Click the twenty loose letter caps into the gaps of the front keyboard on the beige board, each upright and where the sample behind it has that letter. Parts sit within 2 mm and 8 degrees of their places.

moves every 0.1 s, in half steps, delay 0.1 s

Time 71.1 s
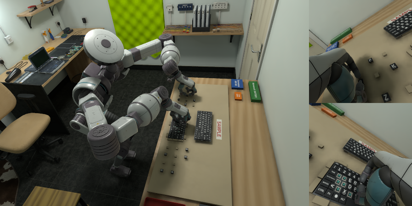C540 R516735474499600500595501469001t524543634i527572636m509556578e429661385 L535734540500600500401500514005t524460633i526424635m509446593e505683660

Rt500502499i500498499 L499500498t500497500i500503500
Rt500499500i500499500 L499500498500498500500t500496500i501505500e502492495
Ri500501500 Lt500496500
Rt500499500 Lt500497500i501505500
Rt500499500i500502500 Lt500501500i500501499
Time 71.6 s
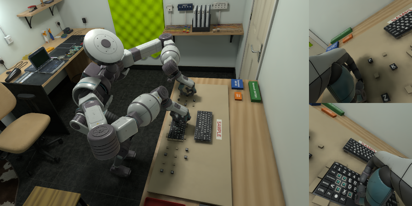C540 R516735474499600500595501469001t524542634i527572636m509556578e429661385 L535734540500600500401500513000t524457633i527427636m509446593e505682659

Rt500497500i500504500m500499502 Lt500499499i500503498m500500498
R498492501501500502500t500498500 Lt500497498i500503498m500501496
R494486501502500505500 Lt501496498
R483488501503500507500m500499504 Lt501495498i501504499m500500496
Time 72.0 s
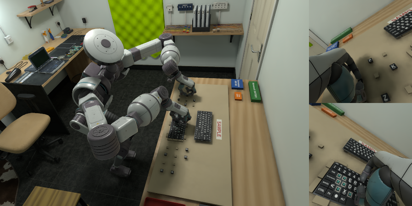C540 R515735474499600500595501469005t524540634i527576636m509555580e429661385 L535734540500600500401500513000t524458633i527428635m509446591e505682659

R472494501504500509500i499500500m500500507 Lm500500496
R477498502503500507500m500500507 Lm500500496
Rm500500507 L499500498m500500496
Rm499499506
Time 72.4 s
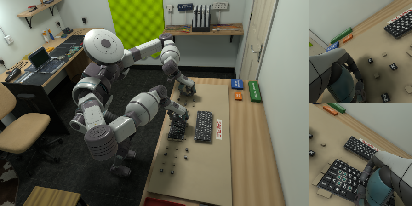C540 R511733475494600502595507469005t524540634i526576636m509555587e427660385 L535734540500600500401500513000t524457633i527428636m509446585e505682659

Lm500500496
hold
R502506499 Lm500500497
R502514499m500501501 Lm500499498
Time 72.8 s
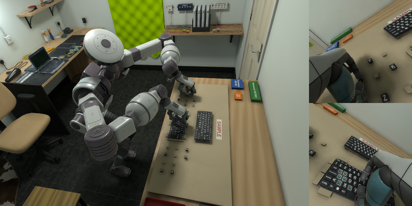C540 R511733475493600502595507469005t524540634i526576636m508554592e427661385 L535734539500600500401500513000t524458633i527428636m509446581e505682659

R502522499
R502524499e505504502
R500522500 L502496499m500499499
R497518499499500503500 L501486497
